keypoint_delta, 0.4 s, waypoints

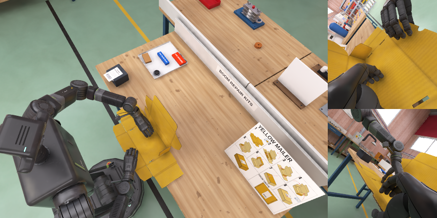R -187 1244 332, 3 77 63, 3 -63 77, 41, tips 17 20 124, 21 73 124, 4 79 124, -12 79 122, -28 81 109. L -110 1243 498, 14 99 8, -55 1 84, 80, tips 15 1 124, 21 -94 125, 4 -93 125, -12 -94 122, -28 -95 107. Base. Camera 2060, 1 89 46, 100 -1 0

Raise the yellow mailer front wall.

R510475511497519466497509499t496487500i500506501m500502501r500501500l500502500 L498519502508501486492500511t502489501i499499500m500500500r500500500l500500500 B500500500
